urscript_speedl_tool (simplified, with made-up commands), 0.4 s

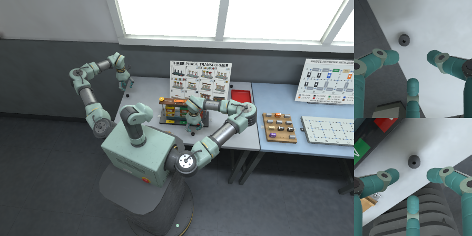R 63 1085 715, 0 100 0, 22 0 -97, 42, tips 0 -29 146, 25 14 146, -25 14 146. L -406 1059 1066, 0 100 -1, 100 0 9, 43, tips 0 29 147, 25 -15 147, -26 -15 146. Base. Camera 1175, -3 81 59, 100 3 0

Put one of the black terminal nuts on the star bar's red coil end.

right: speedl(in_tool([0.002, 0.000, -0.002, 0.00, 0.00, 0.00]), a=5)
right: rq_move(180)
right: set_thumb([0.000, 0.000, 0.000])
right: set_index([0.000, 0.000, 0.000])
right: set_middle([0.000, 0.000, 0.000])
left: speedl(in_tool([0.014, -0.029, 0.048, -0.01, 0.01, -0.10]), a=5)
left: rq_move(179)
left: set_thumb([0.000, 0.000, 0.000])
left: set_index([0.000, 0.000, 0.000])
left: set_middle([0.000, 0.000, 0.000])
set_base([0.000, 0.000, 0.000])
